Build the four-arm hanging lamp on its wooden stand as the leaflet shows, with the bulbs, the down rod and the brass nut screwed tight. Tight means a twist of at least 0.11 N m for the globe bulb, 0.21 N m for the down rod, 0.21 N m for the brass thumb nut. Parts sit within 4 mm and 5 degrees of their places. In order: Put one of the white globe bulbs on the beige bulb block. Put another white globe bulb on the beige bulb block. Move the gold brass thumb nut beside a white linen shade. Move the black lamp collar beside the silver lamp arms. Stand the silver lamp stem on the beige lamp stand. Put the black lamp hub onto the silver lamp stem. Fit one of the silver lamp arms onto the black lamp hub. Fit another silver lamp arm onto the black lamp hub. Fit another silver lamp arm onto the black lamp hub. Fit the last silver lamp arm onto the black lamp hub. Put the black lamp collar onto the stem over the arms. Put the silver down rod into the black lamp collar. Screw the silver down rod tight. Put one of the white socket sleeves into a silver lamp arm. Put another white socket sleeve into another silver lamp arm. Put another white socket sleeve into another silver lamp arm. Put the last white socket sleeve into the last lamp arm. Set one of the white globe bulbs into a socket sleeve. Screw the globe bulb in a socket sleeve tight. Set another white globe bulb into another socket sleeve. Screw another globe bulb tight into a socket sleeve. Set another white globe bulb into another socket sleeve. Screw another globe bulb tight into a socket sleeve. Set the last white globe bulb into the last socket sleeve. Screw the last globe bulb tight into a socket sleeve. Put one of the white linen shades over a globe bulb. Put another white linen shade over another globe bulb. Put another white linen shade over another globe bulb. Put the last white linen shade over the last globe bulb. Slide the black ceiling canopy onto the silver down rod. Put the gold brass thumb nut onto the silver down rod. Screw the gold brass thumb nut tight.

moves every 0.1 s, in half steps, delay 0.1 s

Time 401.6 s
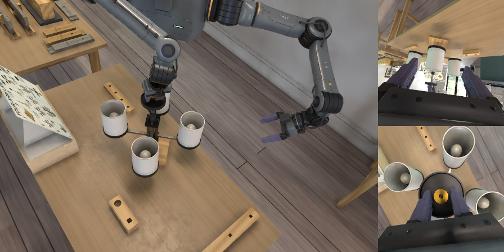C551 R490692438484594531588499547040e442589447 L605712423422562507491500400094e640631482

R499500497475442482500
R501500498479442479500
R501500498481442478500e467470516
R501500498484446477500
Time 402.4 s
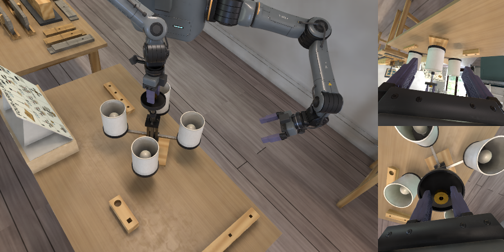C551 R491693437500600500511500599040e431578454 L605712423422562507491500400094e640631482

R502498501500386500500e520474518
R500498500500386500500
R500500500500386500500e522476519
R500500500500386500500
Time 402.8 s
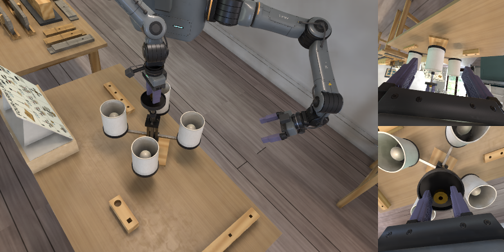C551 R491692437500600500431500572040e436573457 L605712423422562507491500400094e640631482

R498500499500386500500e524478520
R500500500500386500500
R500500500500386500500e528478521
R500500500500386500500e513490510
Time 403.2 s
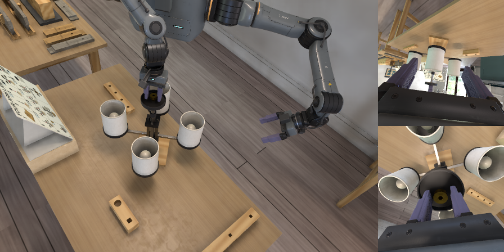C551 R491693437500600500400500494040e442568462 L605712423422562507491500400094e640631482

R500500500500386500500
R500500500500386500500e497500501
R500500500500386500500
R500500500501386498500e495502498
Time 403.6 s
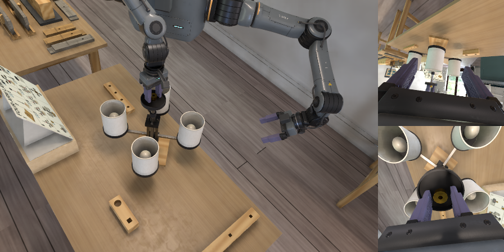C551 R491693437500600500441500420040e443568463 L605712423422562507491500400094e640631483

R500500500500386500500
R500500500500386500500e497502497
R500500500500386500500e494504495
R501500498500386500500e495502498
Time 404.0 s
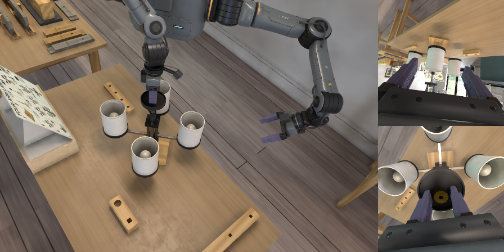C551 R491692437500600500523500403040e442568462 L605712423422562507491500400094e640631482

R500500500500386500500e501498503
R500500500500386500500e500498500
R500500500500386500500
R500500500500412500460
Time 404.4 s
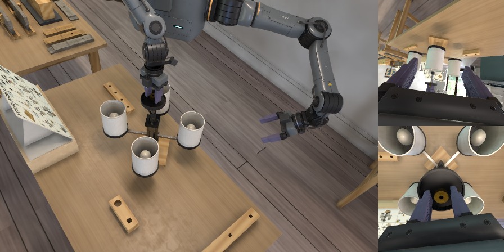C551 R491692437500600500589500455040e443567463 L605712423422562507491500400094e640631482

R500500500500458500500
hold
R500500500500500500500
R500500500
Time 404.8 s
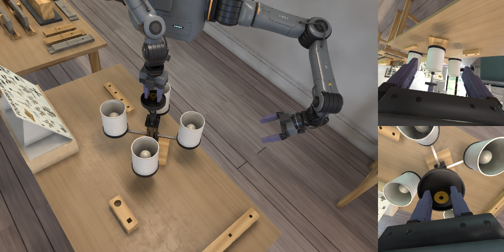C551 R491692437500600500596500473028e444567464 L605712423422562507491500400094e640631482

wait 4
R500502500
hold
hold
R497502501500546500500
R497504501500592500500
